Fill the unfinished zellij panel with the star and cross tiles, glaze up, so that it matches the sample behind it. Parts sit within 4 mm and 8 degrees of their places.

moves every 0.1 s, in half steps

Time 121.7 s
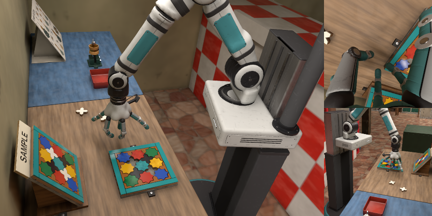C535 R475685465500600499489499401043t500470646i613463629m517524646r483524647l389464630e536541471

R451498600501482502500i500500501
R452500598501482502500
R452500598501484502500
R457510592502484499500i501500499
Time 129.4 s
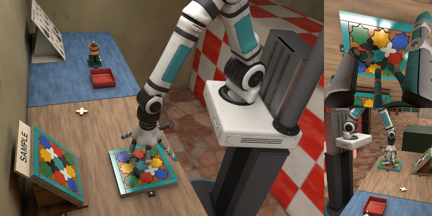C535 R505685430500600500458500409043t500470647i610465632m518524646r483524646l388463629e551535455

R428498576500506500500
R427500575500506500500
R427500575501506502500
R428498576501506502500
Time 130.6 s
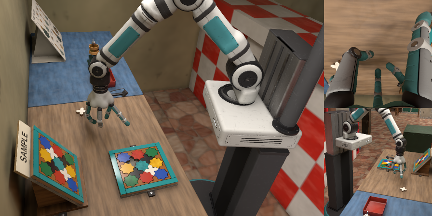C535 R455685480501600499447500415043t500470647i610465632m518524646r483524646l388463629e527548477

R427500575501506502500
R427498575501506502500
R427498575501506502500
R430500575500506503500
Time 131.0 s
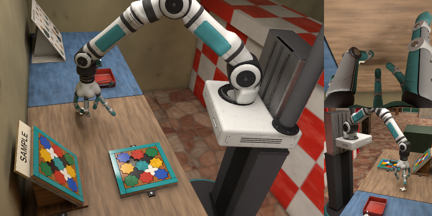C535 R441685494501600500444500417043t500470647i610465632m518524646r483524646l388463629e520558484

R436510567500506503500
R444518558501506502500
R460520542
R475516526501504502500
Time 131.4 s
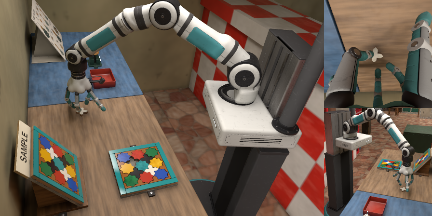C535 R428689507500600500440500420043t500470647i610465632m518524646r483524646l388463629e513570490

R490508513
hold
hold
hold
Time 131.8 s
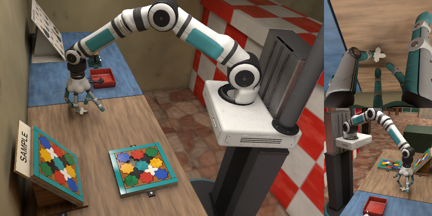C535 R427689508500600500439500420043t500470647i610465632m518524646r483524646l388463629e512572491

R503514497500498500500
R503530495500496500500t500502500m499499500r501499500
R503532495t500506500m497496500r503496500
R502524499t500509500m495493500r505493500
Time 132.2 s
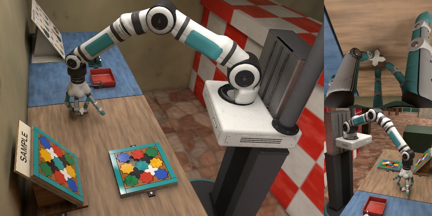C535 R427695507500600500441500419037t500474647i610465632m516522647r484522647l388463629e511575491

R501512502t500510500m494492500r506491500
Rt500506500m493491500r506491500
R503500500m497496500r503495500
R503504500t500504498i503499497m499498498r502497498
Rt500507496i501499499m498496496r503496496l503501503
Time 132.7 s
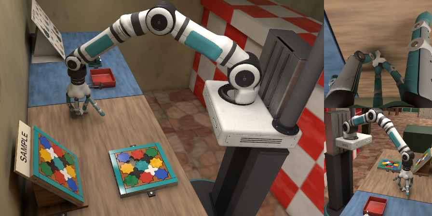C535 R427696508500600500441500419025t500479648i609465632m512517648r488516648l388463629e510576491

Rt500510494i497501502m496494495r504493495l506502505
Rt500510495i495502504l506502505
Ri494502505r504493496l506502505
Ri496501503l506502505
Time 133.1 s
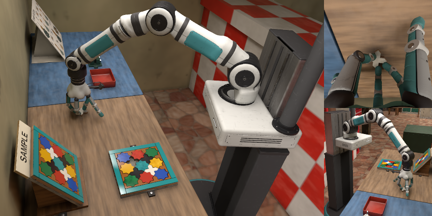C535 R427696508500600500441500419025t500479647i602467638m511518646r489517647l394465635e510576491

R504500499l506502505
R504494499i499500501l506502504
R503478500
R504462499t500507497m499495498r502495497l503501502
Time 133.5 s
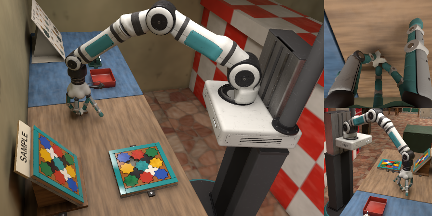C535 R427695507500600500441500419025t500479647i601467639m510518646r490517647l401468640e511575491

R518452484500498500500l504502502
R534452463500494500500
R552462440500494500500
R567478425499494498500l504501502
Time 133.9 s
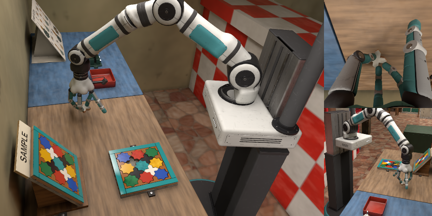C535 R434686500499600500443500418025t500479647i599468641m510518646r490517646l405469642e516563487

R573492419
R573496419500496500500t500508496m498494498r502494498l504501502
R573498419500494500500t500507497m499495498r501495498
R573498419499494498500r502494498
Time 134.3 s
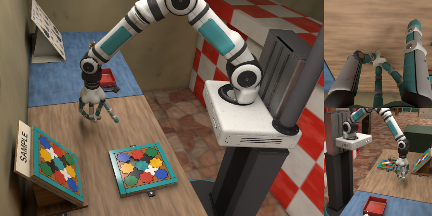C535 R449685483499600501446500416025t500479647i599468641m510518646r490517646l409470644e524552479

R572498421499494498500t500508496
R572498421t500509496m498494497r502494497l501500500
R573498419500496500500t500508496
R575498421500494500500m499495498
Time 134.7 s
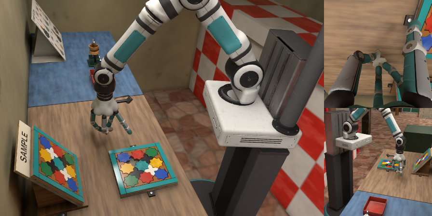C535 R465685465499600501449500414024t500479647i599468641m510517646r490517646l410471645e531545471

R573498422499494498500r501495498
R572498421499494498500r502494497
R572498421r501495498
R572500424497496500500
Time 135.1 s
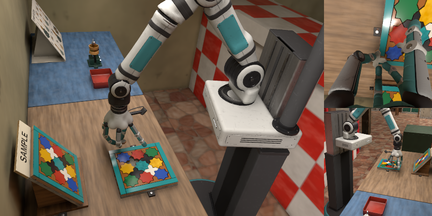C535 R480685447500600501453501412024t500479647i599468641m510518646r490517646l410471644e539540462

R565504429497494500500r502494497
R558510438499494498500t500509496m498494497
R542512457499494498500t500510495i501500499r503493496
R528514474m497493497l501500501
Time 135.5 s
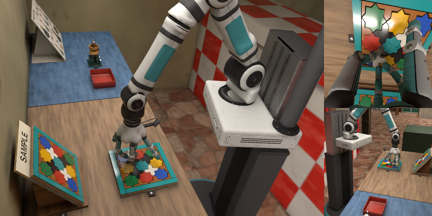C535 R492687434500600500457500410024t500479647i599468641m510518646r490517646l410471644e543539456

R512508490t500509496i501500499m498494497r502494497
Rt500507497m499495498r501495498
R501498502l499500500
hold
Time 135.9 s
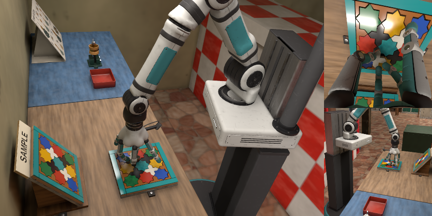C535 R493688432500600500457500410024t500479647i595469643m510517646r490517646l411471645e543539455

R501498502500498500500i505498497l499500499
R501504502
R500510503500496500500
R500514503
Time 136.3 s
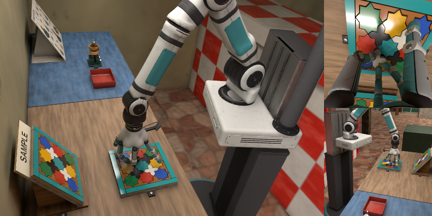C535 R493690432500600500459500409024t500479647i598468641m510517646r490517646l410471644e542540454

R500516503
R501514502
R501512502i502499498l499500500
Rt500504498i504499497m501498499r499498499l494498497
